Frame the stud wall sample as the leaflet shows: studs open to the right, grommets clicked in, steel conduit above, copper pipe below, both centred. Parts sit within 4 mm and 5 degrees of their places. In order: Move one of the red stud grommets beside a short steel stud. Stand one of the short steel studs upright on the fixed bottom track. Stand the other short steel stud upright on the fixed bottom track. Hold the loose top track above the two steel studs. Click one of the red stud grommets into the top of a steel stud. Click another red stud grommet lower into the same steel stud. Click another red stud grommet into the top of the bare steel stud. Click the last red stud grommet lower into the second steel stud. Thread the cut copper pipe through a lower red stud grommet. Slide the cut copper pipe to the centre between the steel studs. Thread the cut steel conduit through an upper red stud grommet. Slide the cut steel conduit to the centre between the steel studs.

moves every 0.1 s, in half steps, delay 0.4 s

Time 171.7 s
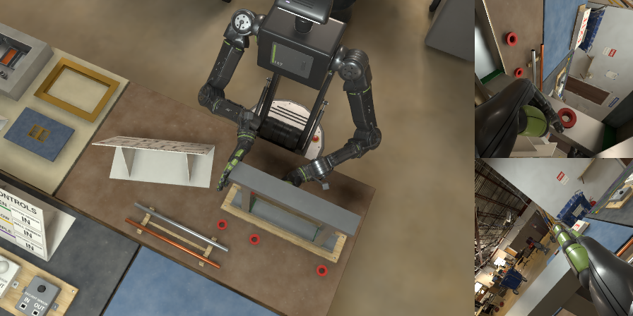C569 R510839362545500411411500455030t556604574i527644597m504654602r483645597l461621588e476884466 L526868362412452494535429561000t508442615i518472614m506453561r490456554l477457549e633898424

L500522482480508479500t502540505i499457506m500503509
L495524473477508476500t504525501i497472500m500501507
L495526473476508474500t502509500i497486498r500500502e506460463
L494526476477508473500t502503500i497492497r500500502l500500501
L494524476477508473500t501500500
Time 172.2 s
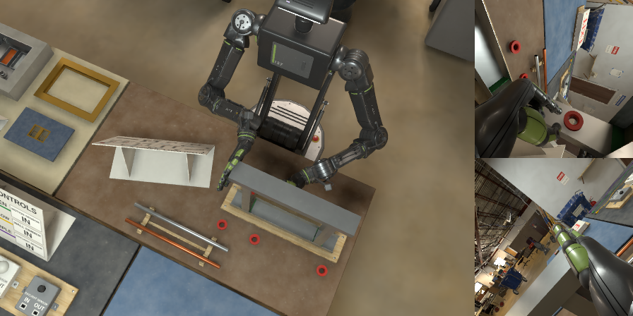C569 R511839362545500411411500455030t556604574i527644597m504654602r483645597l461621588e476884466 L528872361409459500531431565017t510476623i520433629m506456568r490459560l479461555e638895423

L494524476476510474500t501499500i498498497r500500502
L494524476476508474500i499500498r500500502
L493524477477508473500r500500502
L493524477477508473500t501499501
L493524477476508474500t501499501i499501500
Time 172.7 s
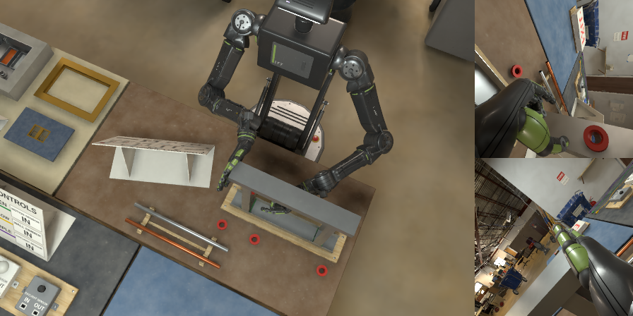C569 R510839362545500411411500455030t556604574i527644597m504654602r483645597l461621588e476884466 L527881354402484514521441578041t513492623i517415627m506457574r490460564l479461559e639886414

L491526478476508474500
L491524478477508476500
L493524477477508473500
L493524477477506473500
L491524478477506476500
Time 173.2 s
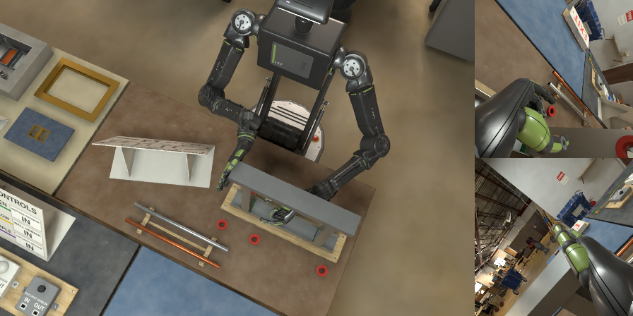C569 R510839362545500411411500455030t556604574i527644597m504654602r483645597l461621588e476884466 L525890347403512523515455588039t515490624i515416626m506457574r490460566l479461559e634882409

L491524478477508476500
L491524478477508473500
L491524478477508473500
L489524479476508474500
L490526480476508474500
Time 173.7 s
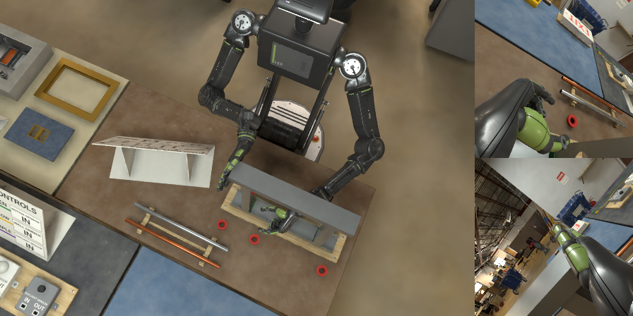C569 R510839362545500411411500455030t556604574i527644597m504654602r483645597l461621588e476884466 L523899340412540525514472595038t515490624i515417626m506457574r490460566l479461559e627879404

L490526480477506476500
L491522482479506477500
L493518486484506481500
L495510489487504488500
L496506497492502493500
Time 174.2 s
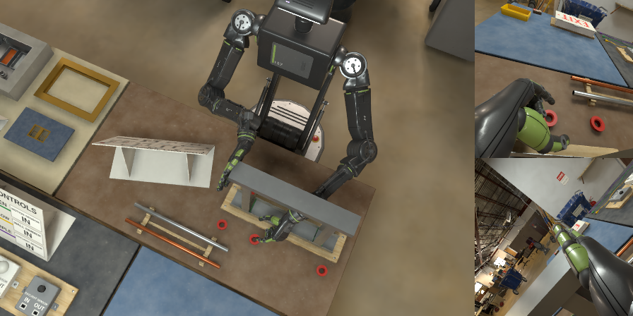C569 R510839362545500411411500455030t556604574i527644597m504654602r483645597l461621588e476884466 L521907333427565520518490598038t515490624i515417626m506457574r490460566l479461559e618875401

L498500501495500496500
hold
hold
L498506501
L493516499e485496497
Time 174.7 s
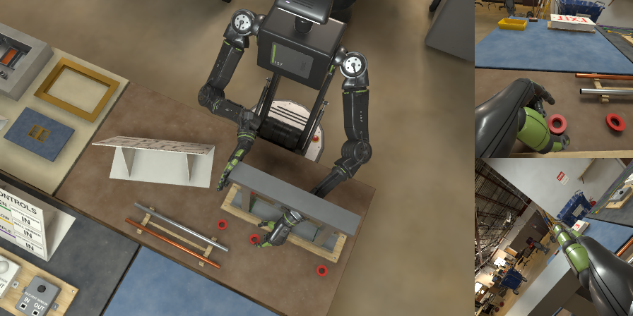C569 R510839362545500411411500455030t556604574i527644597m504654602r483645597l461621588e476884466 L520912330437576514521500598038t515490624i515417626m506457574r490460566l479461559e613874399

L487528496499500498500e472498498
L486536494
L489538497501500497500
L495530498
L498518501
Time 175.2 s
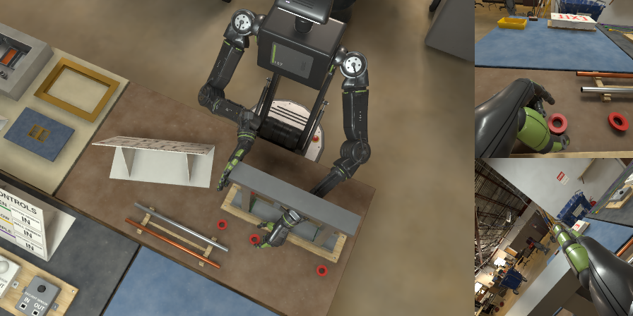C569 R510839362545500411411500455030t556604574i527644597m504654602r483645597l461621588e476884466 L518916329437577513521500598038t515490624i515417626m506457574r490460566l479461559e610873399

L502512504
L499504503
hold
hold
hold
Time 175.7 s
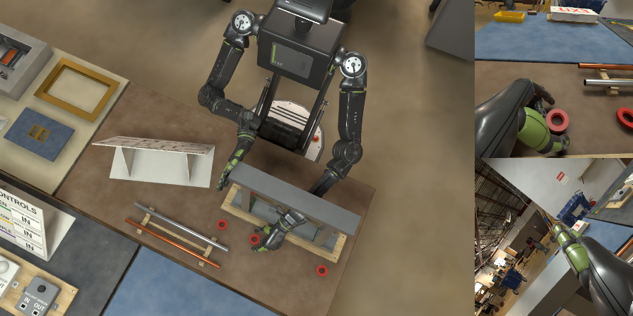C569 R510839362545500411411500455030t556604574i527644597m504654602r483645597l461621588e476884466 L517924328438578514522499598038t515490624i515417626m506457574r490460566l479461559e605875400

L500496504t500496500i500504500
hold
Li500504500
Lt500496500i500505500
Li500505500
Lt500496500i500506500
Lt500496500i500506500
